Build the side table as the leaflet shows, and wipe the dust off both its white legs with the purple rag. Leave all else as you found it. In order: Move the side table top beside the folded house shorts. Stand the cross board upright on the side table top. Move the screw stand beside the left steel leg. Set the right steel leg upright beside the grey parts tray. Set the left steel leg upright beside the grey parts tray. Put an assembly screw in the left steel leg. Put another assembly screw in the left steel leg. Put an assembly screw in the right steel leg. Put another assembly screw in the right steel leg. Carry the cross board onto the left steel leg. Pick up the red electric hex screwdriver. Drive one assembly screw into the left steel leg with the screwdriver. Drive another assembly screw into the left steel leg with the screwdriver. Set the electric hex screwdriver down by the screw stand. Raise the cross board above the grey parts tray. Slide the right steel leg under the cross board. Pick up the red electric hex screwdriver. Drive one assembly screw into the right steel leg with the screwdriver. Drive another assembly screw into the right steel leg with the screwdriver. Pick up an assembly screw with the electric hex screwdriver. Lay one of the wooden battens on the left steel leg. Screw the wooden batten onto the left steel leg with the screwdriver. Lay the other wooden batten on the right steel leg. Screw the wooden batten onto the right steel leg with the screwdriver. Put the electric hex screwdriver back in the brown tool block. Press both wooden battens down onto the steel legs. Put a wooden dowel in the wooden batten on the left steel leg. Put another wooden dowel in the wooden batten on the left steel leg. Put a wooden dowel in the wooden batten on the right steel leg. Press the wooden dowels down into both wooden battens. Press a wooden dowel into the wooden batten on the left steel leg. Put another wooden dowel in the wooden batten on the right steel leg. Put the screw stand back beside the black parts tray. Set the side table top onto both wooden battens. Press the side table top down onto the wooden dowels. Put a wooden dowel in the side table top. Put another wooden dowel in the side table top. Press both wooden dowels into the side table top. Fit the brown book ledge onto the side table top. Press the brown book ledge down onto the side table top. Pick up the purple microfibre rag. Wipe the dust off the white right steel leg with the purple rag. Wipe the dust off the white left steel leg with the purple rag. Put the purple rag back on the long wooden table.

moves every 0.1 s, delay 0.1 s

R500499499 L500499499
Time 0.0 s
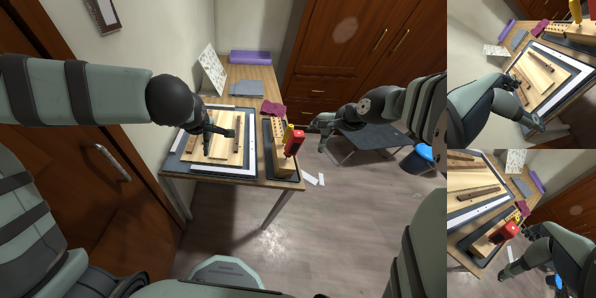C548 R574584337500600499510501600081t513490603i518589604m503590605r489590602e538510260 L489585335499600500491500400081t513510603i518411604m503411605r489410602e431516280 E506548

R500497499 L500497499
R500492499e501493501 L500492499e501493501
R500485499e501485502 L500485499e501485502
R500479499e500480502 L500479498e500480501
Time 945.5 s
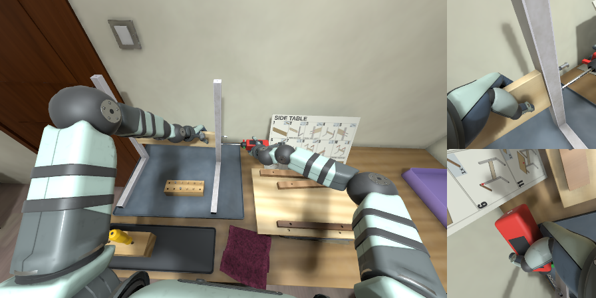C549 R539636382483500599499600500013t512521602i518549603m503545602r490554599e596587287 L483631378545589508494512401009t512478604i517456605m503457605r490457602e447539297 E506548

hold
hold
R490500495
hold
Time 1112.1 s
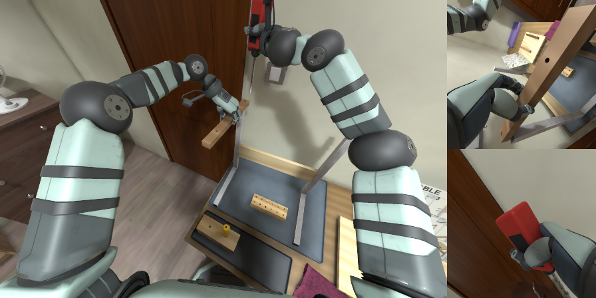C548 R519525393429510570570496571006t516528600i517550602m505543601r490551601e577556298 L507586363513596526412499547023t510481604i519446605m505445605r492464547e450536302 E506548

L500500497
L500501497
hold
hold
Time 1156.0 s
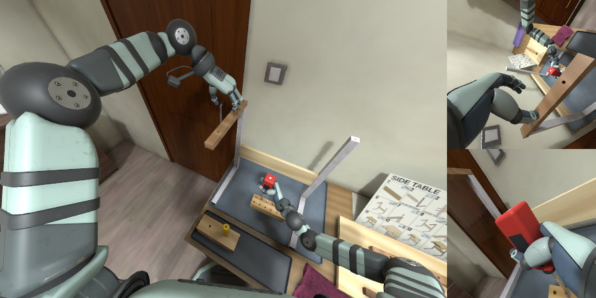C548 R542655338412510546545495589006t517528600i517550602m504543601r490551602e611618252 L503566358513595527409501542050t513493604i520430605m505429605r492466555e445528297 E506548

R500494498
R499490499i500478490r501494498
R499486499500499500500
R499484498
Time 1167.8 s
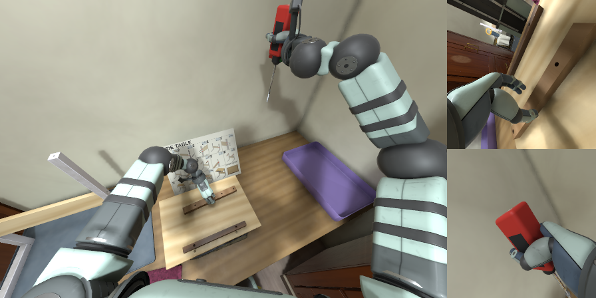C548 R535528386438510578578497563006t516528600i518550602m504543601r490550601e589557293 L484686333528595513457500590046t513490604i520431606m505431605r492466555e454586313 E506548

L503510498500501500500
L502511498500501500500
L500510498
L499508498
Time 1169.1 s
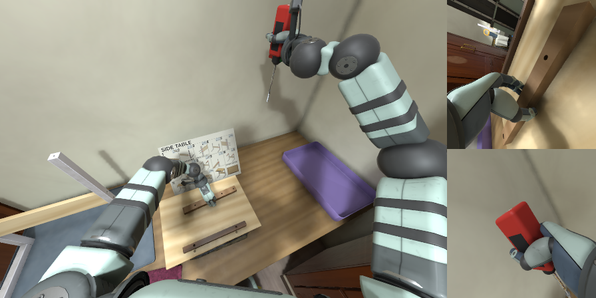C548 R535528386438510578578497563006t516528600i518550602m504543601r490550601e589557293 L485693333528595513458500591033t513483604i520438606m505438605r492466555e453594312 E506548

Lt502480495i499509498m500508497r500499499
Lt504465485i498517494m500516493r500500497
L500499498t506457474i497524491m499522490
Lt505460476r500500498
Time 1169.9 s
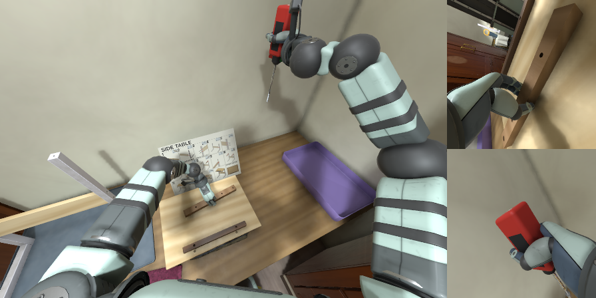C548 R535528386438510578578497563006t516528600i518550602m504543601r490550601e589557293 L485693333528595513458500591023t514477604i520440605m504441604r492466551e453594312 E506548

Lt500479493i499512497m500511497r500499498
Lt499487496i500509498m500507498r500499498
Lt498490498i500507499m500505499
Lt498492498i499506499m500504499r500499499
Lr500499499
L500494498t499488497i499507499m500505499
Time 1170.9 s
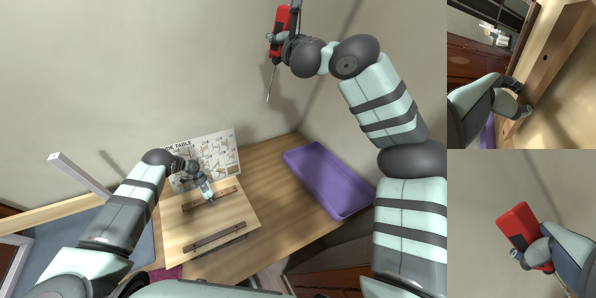C548 R535528386438510578578497563006t516528600i518550602m504543601r490550601e589557292 L485682333528595514458499591025t512478604i520442605m505441605r492464547e456582313 E506548

L500482497i499511497m500511496
Lt502479493
L499499499t502480494i499510498m500510497
Lt502481495
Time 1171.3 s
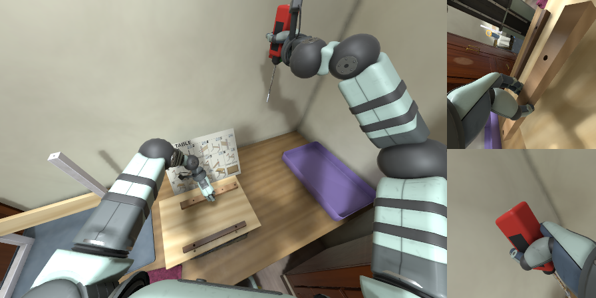C548 R535528386438510578578497563006t516528600i518550602m504543601r490550601e589557293 L485678333528595513458500591025t512478604i520442605m505441605r492464547e457578314 E506548

Lt502483495i499509498m500509497
Lt502485496i499508498m500508498
Rt503534481 Lt502488497i499506498m499506498
Lt501489497
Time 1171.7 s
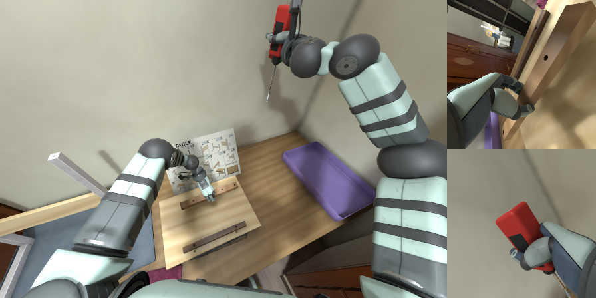C548 R535528386438510578578497563006t516528600i518550602m504543601r490550601e589557293 L485678333528595513458500591025t512479604i520441605m506441605r492464547e456578314 E506548

Li500505499
Lt501486497i500507499m500507498
R488497498500498500500 L500497498t502479494i499510498m500510497
R467495499500493500500 L501492497500499500500t502478493i499511497
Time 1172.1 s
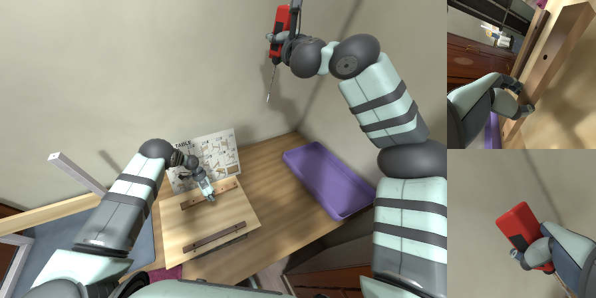C548 R534528386437510577577497564006t516528600i518550602m504543601r490550601e588556293 L485678333528595513458500591025t513479604i520441605m505441605r492464547e456578314 E506548

R451493499500490500500 L503481495500496500500t502480494
R446493499499490500500 L504467492500494500500t502483495i499509498m500509497e503465498
R459494498500492500500 L507457490500492499500t502485495i499508498m500508497e505455494
R481496496500496500500 L509451488500490499500t501486496i499507498m500507497e507452490
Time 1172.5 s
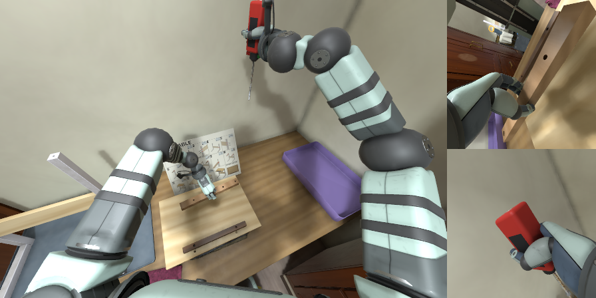C548 R513525386426510567567497574006t516528600i518550602m504543601r490550601e579553296 L488665331527595516450500587025t513479604i520441605m506441605r492464547e460563312 E506548

L511448488500490500500t501487497i499506499m499506498e506452486
L512447488500490500500t501485496i499507498m499507498
L511448489499490500500t501482495i499509498m499508498
L508448491499490500500
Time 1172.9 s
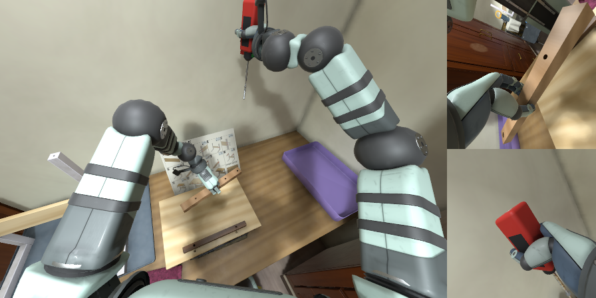C548 R512525386426509567567498574006t516528600i518550602m504543601r490550601e577553297 L491643327524595520437500578025t513479604i520441605m505441605r492464547e462541304 E506548

L507448494500488499500
L506448499500487499500t501483495i499508498m500508497
L505448504499486499500t501484495
L505448506499485500500t501485496m500507497
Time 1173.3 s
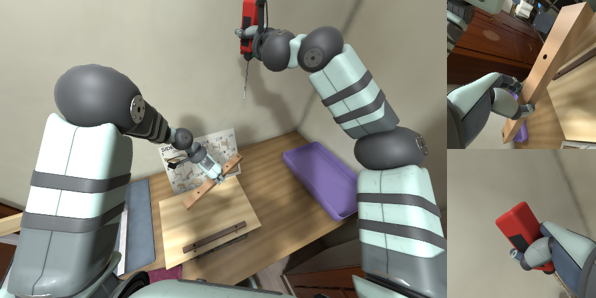C548 R512525386426509567567498575006t516528600i518550602m504543601r490550601e578553297 L495620327521595524423500564025t513479604i520441605m505441605r492464547e460524292 E506548

L505448508500485500500
L505448508500485499500
L504448508500485499500t501483495m500508498
L504448508500485500500
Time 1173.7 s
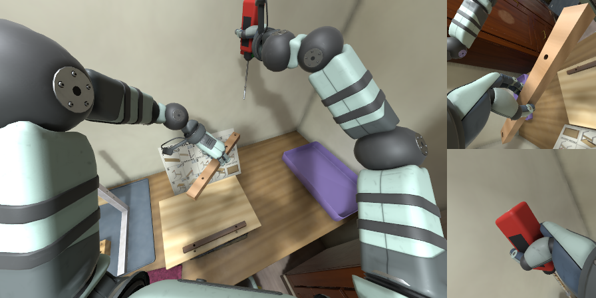C548 R513525386426509567567498575006t516528600i518550602m504543601r490550601e578553297 L496600331516595527412501547025t513479604i520441605m505441605r492464547e457516282 E506548

L504449507500485500500
L504453507500486499500
L503463505500489499500
L502477503500493500500
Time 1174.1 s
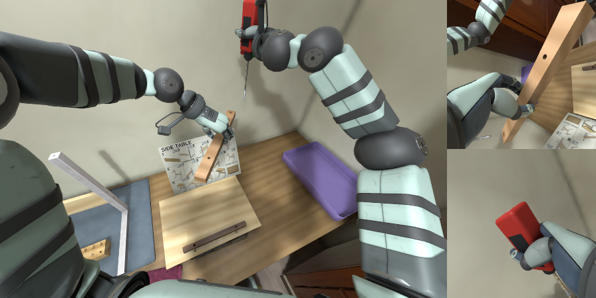C548 R513525386426509567567498574006t516528600i518550602m504543601r490550601e578553297 L498578335509595530403501526025t513479604i520441605m505441605r492464547e454508270 E506548

L501489501t501484496
L500496499
hold
Lt501485496i499507498m500507497
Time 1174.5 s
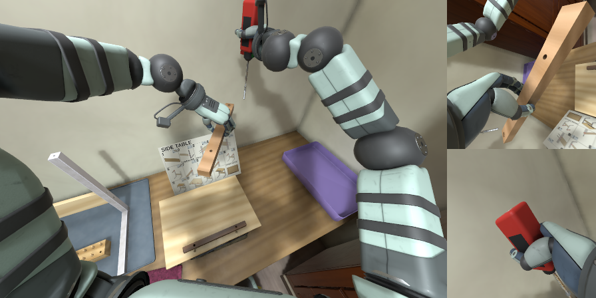C548 R513525386426509567567498574006t516528600i518550602m504543601r490550601e578553297 L498575336508595530403501523025t513479604i520441605m505441605r492464547e453508269 E506548

L500499498t501486497m500507498
Lm500506498
Lt501485496m499507498
R501498497
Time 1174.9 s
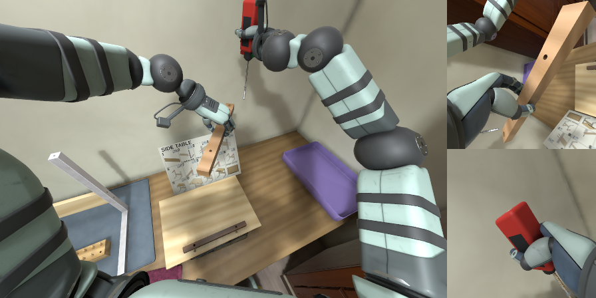C548 R513525386426509567567498574006t516528600i518550602m504543601r490550601e578553297 L498575336508595530403501523025t513479605i520441605m505441605r492464547e453508269 E506548

hold
hold
hold
B499502503
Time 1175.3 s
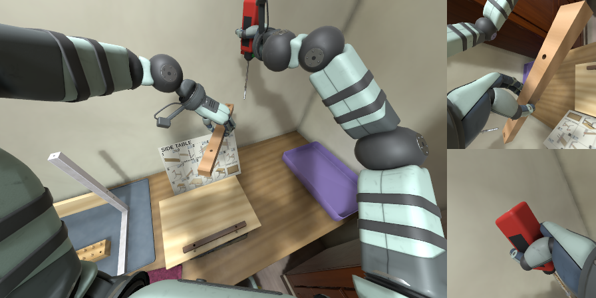C548 R513525386426509567567498574006t516528600i518550602m504543601r490550601e578553297 L498575336508595530403501523025t513479605i520441605m505441605r492464547e453508269 E506548

Rt505534481m500495498 B496506512
B493513525
B489520538
B485526550
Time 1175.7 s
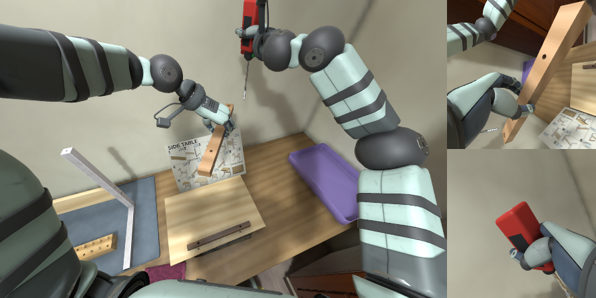C548 R513525386426509567567498575006t517528600i518550602m504543601r490550601e578553296 L498575336508595530403501523025t513479605i520441605m505441605r492464547e453508269 E506548

B482531560
B479534567
B477536571
B476537574
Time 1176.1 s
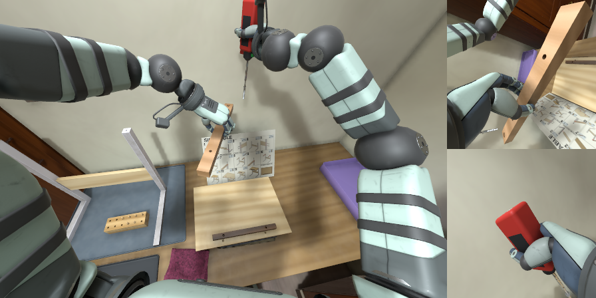C548 R513525386426510566567498575006t517528600i518550602m504543601r490550601e578553296 L498575335509595530403501523025t513479605i520441605m505441605r492464547e454508267 E506548

B477538575
B478537573
B479534568
B481531561
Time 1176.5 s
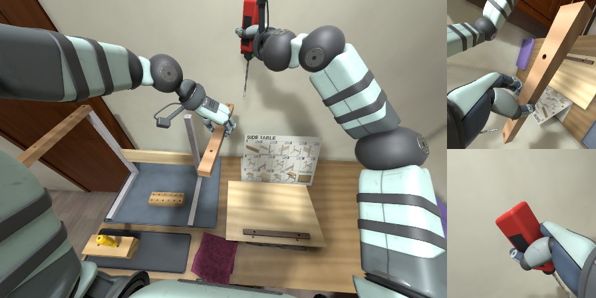C548 R513525386426509567567497575006t517528600i518550602m504543601r490550601e583553295 L499575336509595530403501523025t513479605i520441605m505441605r492464547e457508270 E506548

B484526551
B488521540
B492514528
B495508515
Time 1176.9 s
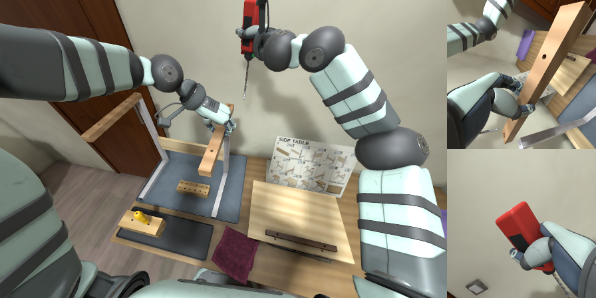C548 R513525386426509567567497574006t517528600i518550602m504543601r490550601e580553297 L499575336509595531403502523025t513479605i520441605m505441605r492464547e456508269 E506548

hold
hold
hold
Lt500485496i500507499
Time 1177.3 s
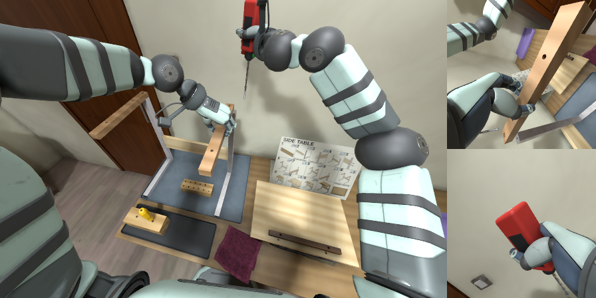C548 R513525386426509567567498574006t517528600i518550602m504543601r490550601e577553297 L498576336508595530403501523025t513479605i520441605m505441605r492464547e453508269 E506548

hold
hold
Lt500487497i499506499
Lt500488497m500506498
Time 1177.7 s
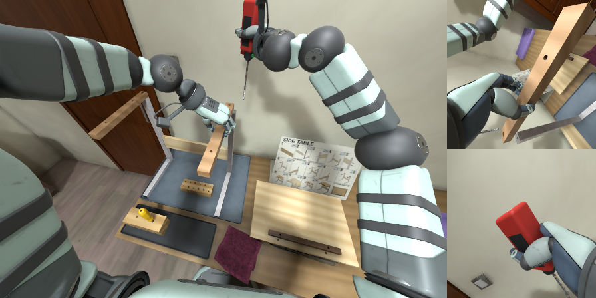C548 R513525386426509567567497574006t517528600i518550602m504543601r490550601e578553297 L498575336509595531403501523025t513479605i520441606m505441605r492464547e454508269 E506548

Lt500489497i499505499
Lt500490497m501505498
L500499499i500504499
L499500500t500489497i500505499m500505498
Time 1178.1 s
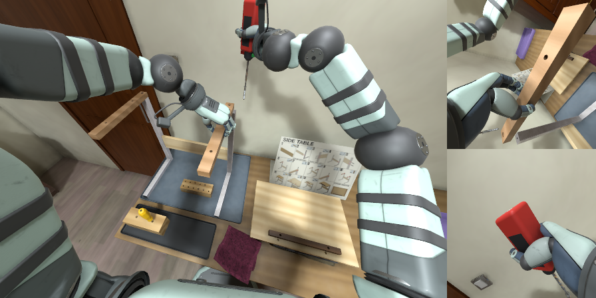C548 R513525386426509567567498575006t517528600i518550602m504543601r490550601e578553297 L498575336508595530403501523026t513479604i520441606m506441605r492464547e453508269 E506548

L500502504t500485496i500507499m499507498
L501505510500501500500t501481494i499509498m499510497
L503507515500502501500t502480494
L503509517500502501500t502481495
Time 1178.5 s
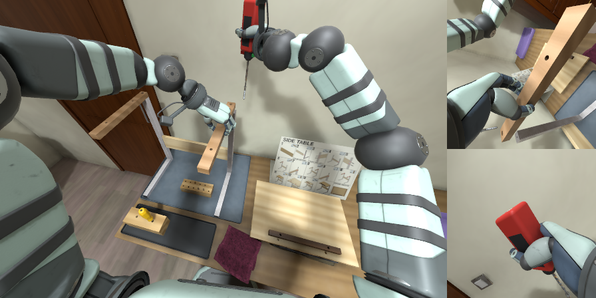C548 R513525386426509567567498574006t517528600i518550602m504543601r490550601e578553297 L499577340509595530403501524025t512479604i520441606m505441605r492464547e454509272 E506548

L503509517500502501500t502483495i499508498m500509497
L502508516t501484496i499507498m500508497
L502507513501501500500t501486496i499506498m500507497
L501507510t501488497i499505499m500506498
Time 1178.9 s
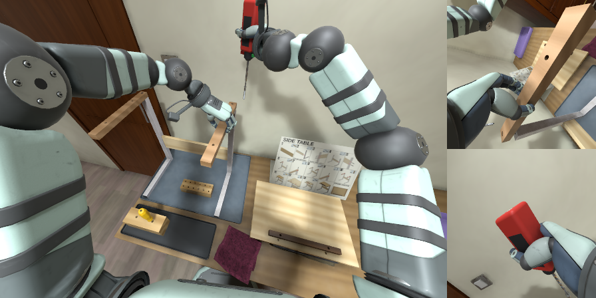C548 R513525386426509567567498574006t517528600i518550602m504543601r490550601e578553296 L500582347508595530404500527025t512479604i520441606m505441605r492464547e454514280 E506548

L501506506
L501505504500500500500t501485496i499507499m500508498
L501504502i499508498
Lt501485496
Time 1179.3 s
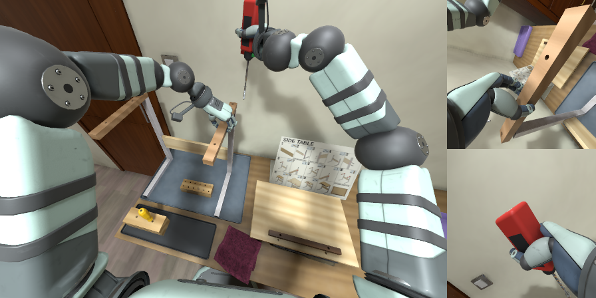C548 R513525386426509567567498574006t517528600i518550602m504543601r490550601e578553297 L501585351508595530404500527025t513479604i520441606m506441605r492464547e454518285 E506548

L500500499t501486496i500507498
hold
Lt501487497i499506499m499507498
Rt503534482m500495497r501495498 Lt502486496m499507497
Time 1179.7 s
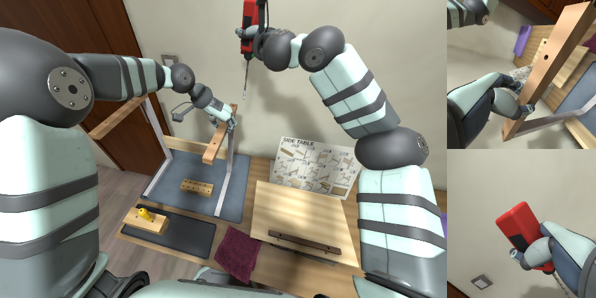C548 R513525386426509567567498574006t517528600i518550602m504543601r490550601e578553297 L501585352508595530404500527025t513479604i520441605m506441605r492464547e454518286 E506548

Lt502485496i499507499m499508497
hold
Lt501484496
Lt501485496
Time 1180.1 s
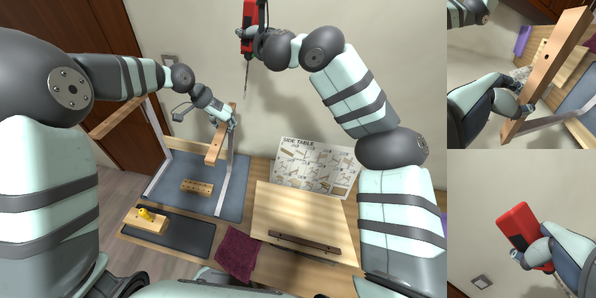C548 R513525386426509567567498574006t516528600i518550602m504543601r490550601e578553297 L501585352508595530404500527025t514479604i520441606m505441605r492464547e454518286 E506548

hold
Lt500486496i499507498m500507498
hold
Lt500487497i499506498m500506498
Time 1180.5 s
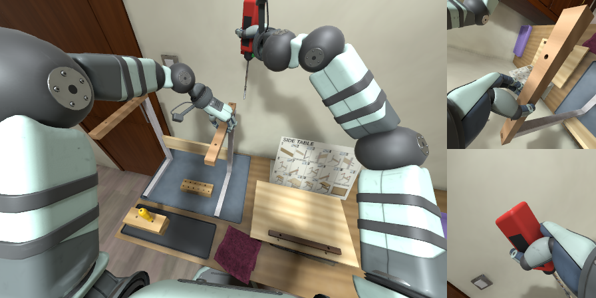C548 R513525386426509567567498574006t516528600i518550602m504543601r490550601e578553297 L501585352508595530404500527025t513479604i520441606m505441605r492464547e454518286 E506548

Lt501486496i499507498m500507497
L500499497500501500500t501484495m500508497
Rt504534481r500496499 L500500497499501500500t501482494i499509498m500509497
L500500498499501500500t501480494i499510498m499510497
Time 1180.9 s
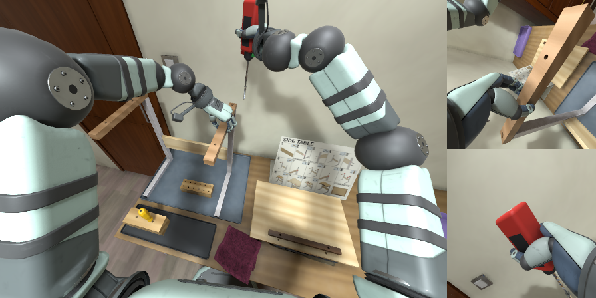C548 R513525386426509567567498574006t516528600i518550602m504543601r490550601e578553297 L501585351509595529404500528025t513479604i520441605m506441605r492464547e454518286 E506548

L500500499499501500500t501479493
L500500498499501501500m499511496
Lt501480494m500510497
L501499498t501482495i499509498m500509497
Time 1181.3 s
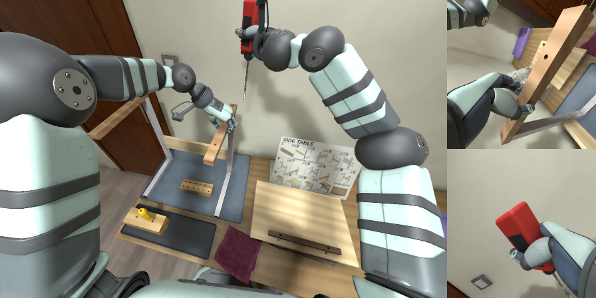C548 R513525386426509567567498574006t516528600i518550602m504543601r490550601e578553297 L501586351508596528404500530025t513478604i520441606m505441605r492464547e454519287 E506548

R500498497 Lt501483495
L500499498499501500500t501485496i500507498m500508497
Lt501487497m500507498
Li500506499m500506498
